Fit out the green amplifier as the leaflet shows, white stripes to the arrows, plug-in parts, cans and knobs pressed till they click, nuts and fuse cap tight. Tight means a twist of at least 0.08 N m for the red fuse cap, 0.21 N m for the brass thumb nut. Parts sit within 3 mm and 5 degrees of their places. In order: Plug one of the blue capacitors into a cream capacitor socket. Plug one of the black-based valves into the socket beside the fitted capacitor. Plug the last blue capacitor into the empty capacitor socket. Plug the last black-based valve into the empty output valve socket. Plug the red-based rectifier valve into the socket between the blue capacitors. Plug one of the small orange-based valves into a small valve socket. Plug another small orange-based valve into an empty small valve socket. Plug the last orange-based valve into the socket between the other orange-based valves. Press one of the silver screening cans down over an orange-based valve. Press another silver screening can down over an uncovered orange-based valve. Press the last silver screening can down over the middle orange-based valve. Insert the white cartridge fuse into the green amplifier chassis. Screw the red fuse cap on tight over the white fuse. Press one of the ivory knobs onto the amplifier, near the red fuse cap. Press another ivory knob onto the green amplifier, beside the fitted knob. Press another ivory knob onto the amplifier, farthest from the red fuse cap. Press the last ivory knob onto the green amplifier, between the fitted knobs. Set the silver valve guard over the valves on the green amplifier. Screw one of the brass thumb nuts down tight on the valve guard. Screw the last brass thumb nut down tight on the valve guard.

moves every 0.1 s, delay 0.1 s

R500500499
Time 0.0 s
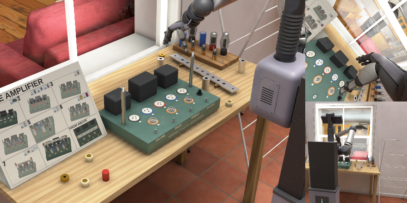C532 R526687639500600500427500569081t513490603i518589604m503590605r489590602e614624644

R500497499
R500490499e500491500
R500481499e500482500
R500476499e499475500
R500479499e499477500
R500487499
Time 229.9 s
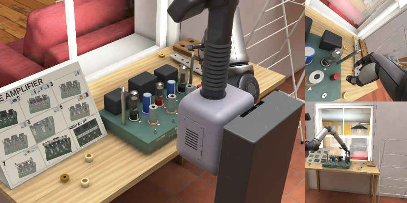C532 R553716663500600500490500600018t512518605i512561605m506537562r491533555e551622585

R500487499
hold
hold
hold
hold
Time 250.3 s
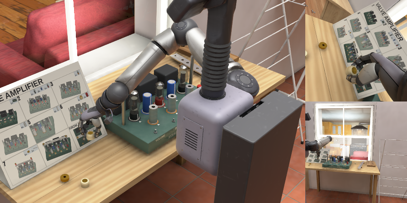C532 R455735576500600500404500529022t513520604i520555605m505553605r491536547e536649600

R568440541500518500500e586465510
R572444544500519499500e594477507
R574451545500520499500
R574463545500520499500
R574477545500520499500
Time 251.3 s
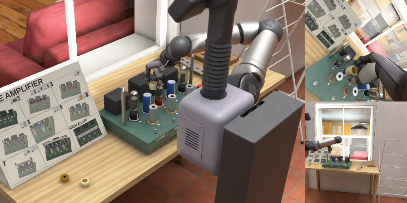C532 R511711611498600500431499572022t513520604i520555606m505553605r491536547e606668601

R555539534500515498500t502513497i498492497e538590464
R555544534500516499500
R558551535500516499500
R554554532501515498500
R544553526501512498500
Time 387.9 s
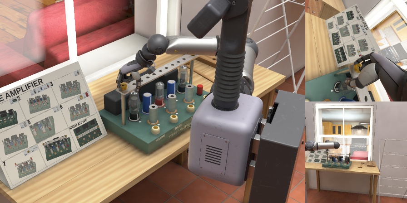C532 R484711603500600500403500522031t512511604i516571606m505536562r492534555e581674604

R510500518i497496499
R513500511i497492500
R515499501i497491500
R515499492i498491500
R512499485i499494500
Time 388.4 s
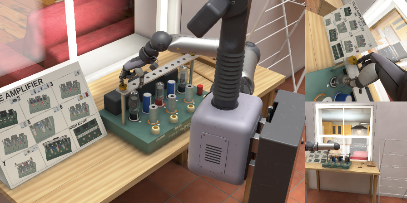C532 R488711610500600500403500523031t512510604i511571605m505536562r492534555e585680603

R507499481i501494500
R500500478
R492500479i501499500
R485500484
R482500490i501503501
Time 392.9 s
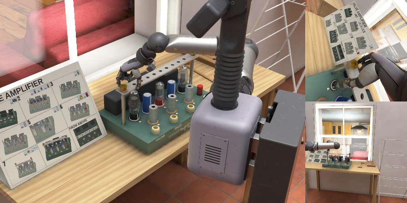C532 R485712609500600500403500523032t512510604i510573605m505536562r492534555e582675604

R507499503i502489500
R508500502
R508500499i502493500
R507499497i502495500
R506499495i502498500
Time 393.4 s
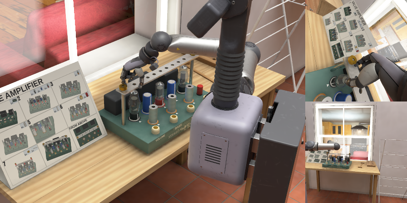C532 R487712610500600500403500523027t512511604i512563605m505536562r492534555e584678603

R506499495i501501500
R505499494i501502500
R505499493i500503501
R504500492i500503501
R502500491i500503500
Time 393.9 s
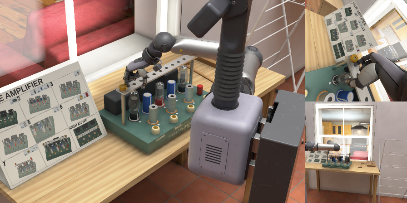C532 R490712609500600500403500523028t512511604i513565605m505536562r492534555e586681603

R501500490i501502500
R500500490
R500500490i501503500
R499500490i501504500
R497500491
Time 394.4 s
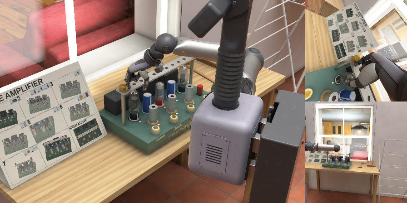C532 R491712606500600500403500524028t512511604i512566605m505536562r492534555e587682602

R495500492i501505500
R494500492
R493500492i501506500
R493500493i501507500
R492500495i501507500
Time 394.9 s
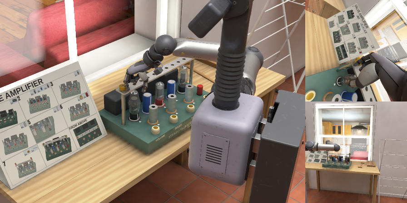C532 R490712603500600500403500523028t512511604i513566605m505536562r492534555e586680603

R491500497i500507500
R491501498i500507500
R491501498i499507500
R491500499
R491500501i498506499
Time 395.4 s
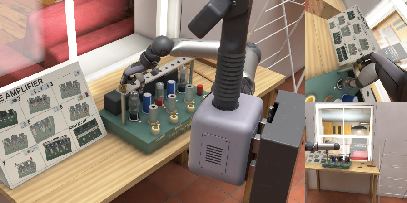C532 R487712601500600500403500523030t512511604i514569606m505536562r492534555e584677604

R492500503
R493500505i498504499
R494499507i498503500
R496499508
R497499509i498502500
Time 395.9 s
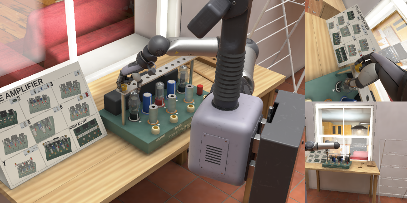C532 R484712602500600500403500523031t512510604i514571605m505536562r492534555e581674604

R499500510i497502499
R499500511
R500500501500500500500i496501499
Ri496500500
hold
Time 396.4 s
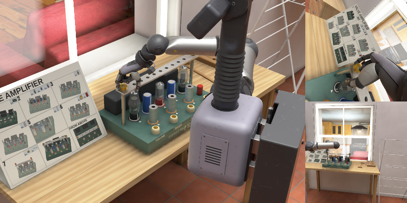C532 R484712603500600499402500521031t512510604i515571605m505536562r492534555e581674604

Ri496498500
hold
Ri496497500
R500500502i496496500
R499500501
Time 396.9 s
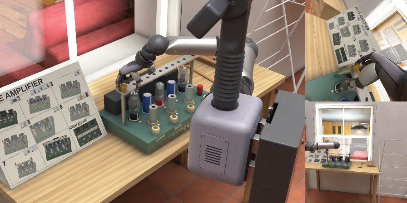C532 R484712602500600499402500521031t512510604i512571606m505536562r492534555e581674604

R496500499501501500500i497496499
R492500507501502500500i498496499
R486500518501503500500
R486500522
hold
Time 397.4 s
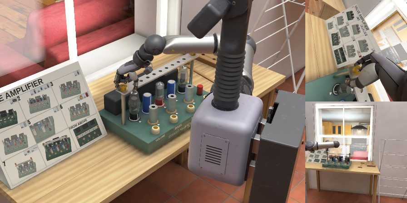C532 R480712606500600500403500523029t512510604i511566605m505536562r492534555e578669605

Ri500501500
R499499501i501502500
hold
hold
hold
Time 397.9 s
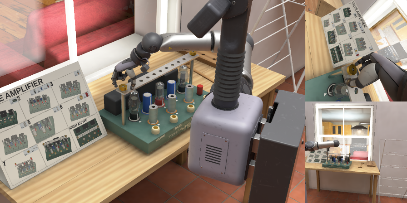C532 R479712608500600500403500524030t512510604i512568605m505536562r492534555e577668605

hold
R499500499
hold
hold
hold
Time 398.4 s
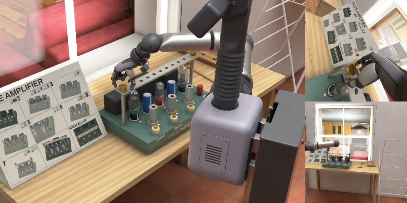C532 R479712608500600500403500524030t512510604i512569605m505536562r492534555e577668605

Rt501502500i501498500
Rt501506500i501495500
Ri500495500
Ri500495500
Rt500503500i500496500
Rt500503500i500496500
Rt500503500i500496500
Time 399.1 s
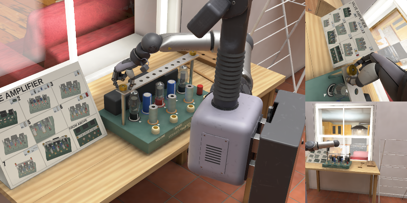C532 R479712608500600500403500524020t513517604i513562605m505536562r492534555e577668605

Rt500503500i500496500
Rt500503500
Rt500503500i500496500
Rt499500500i500499500
Rt500508498i501492498m500500499r500500499
Rt501513497i502487497m500500497r500500497
Ri502487497
Rt501513497i501487496m500500497
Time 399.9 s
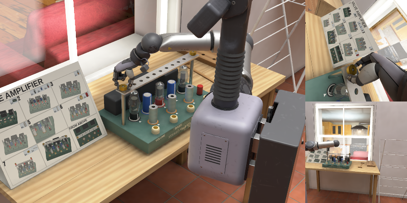C532 R479712608500600500403500524013t513522604i513557605m505536560r492534552e577668605

Rt501514497i501486496m500500497r500500498
Rt501515496i502485495r500500498
Rt502516496i503485496m500500497r500500498
Ri503484495r500500498
Rt502517495i503483495m500500498r500501498
R499499498t502519494i502481493m500500498r500501498
Rt502520494i503479493
Rt503523492i504478492m500501498r500501499
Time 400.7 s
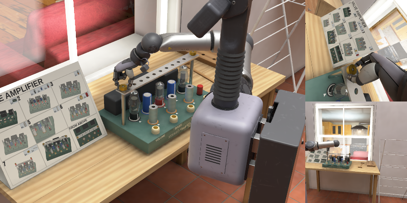C532 R479712608500600500403500524012t512522604i512556605m505536554r492535548e577668605

Rt503525490i504476490r500501499
Rt504528489i504473488m500501499
R499499497500503500500
R500499496500511500500t508526489i498473487
R500499498500521500500t510527489i501474488
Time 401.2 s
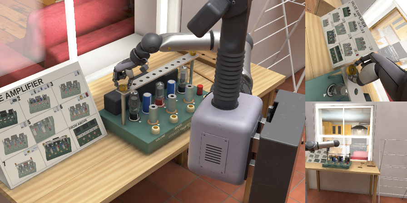C532 R479712608500600500404500527011t508523604i514555605m505538553r492536547e576668605

R500499498500527500500
R500499498500530500500
R499499498501531500500t511527489i504475489
R499499498501532500500
R499499498500532500500
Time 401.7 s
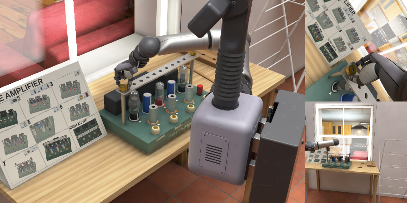C532 R479712609500600500422500562010t508523604i515555605m505538553r492536547e572663605

R498499497500530500500t513527489
R498499498500524500500
R498498498501518500500t516527489i502475489
R498498498501513500500
R498499497500512500500t518528488
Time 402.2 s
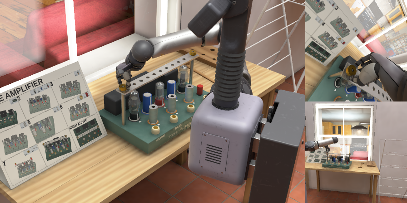C532 R480712609500600500445500584010t506524603i514554604m505538553r492536547e566657605

R498499497500511500500i504477490
R498498498500511500500
R498498497500511500500
R495498497500511501500
R492498496501511501500i504480491
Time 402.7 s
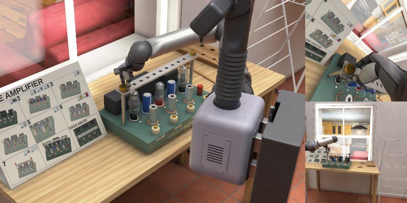C532 R481712609501600500457500590006t510526603i513552604m505538552r492536547e563655604

R492498497501511501500
R492498497500510500500
R492498497500512500500t506523490i504478489
R492498497500518500500t507526489i505475488
R492498497500524501500
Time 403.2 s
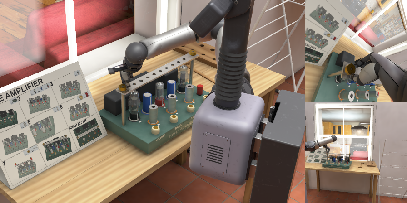C532 R481713609501600500474500597003t505529602i514551604m505538552r492536547e558651603

R493498496500529501500
R493498496500530501500e472492493
R494498496501531500500t512521492i504477489e471493492
R494498496500528500500e474496493
R494498496500519500500
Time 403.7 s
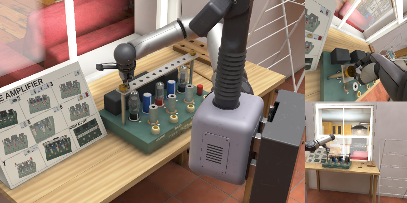C532 R481713609500600500515500599000t500536599i515549604m505538552r492536547e547648600

R494498496500510500500
hold
hold
hold
R498500498
hold
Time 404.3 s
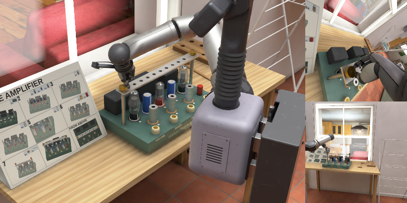C532 R481712609500600500524500597000t500539599i515549604m505538552r492536547e545648600

hold
hold
hold
Rt513508497i502481491m500500501
Rt505487505i499497498m500500503r500499503
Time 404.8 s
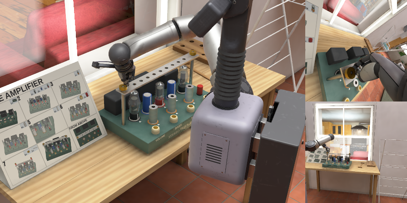C532 R481713610500600500524500597000t508548595i515545603m505538552r492536547e546648600

Rt502470509i498516502m500497506r500498507
Rt503463509i498524503m500499508r500500506
Rt504458509r500500505
Rt507452507m500500504r500499503
Rt508447507
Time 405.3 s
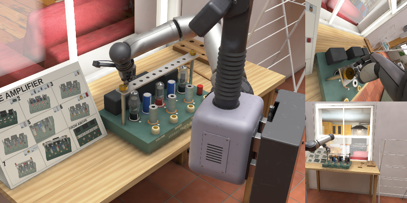C532 R481712611500600500524500597000t509541596i513567606m505537560r492535554e547648600

Rt508445504m500500502
Rt508442501
Rt509442499
Rt511441498
Rt511440496
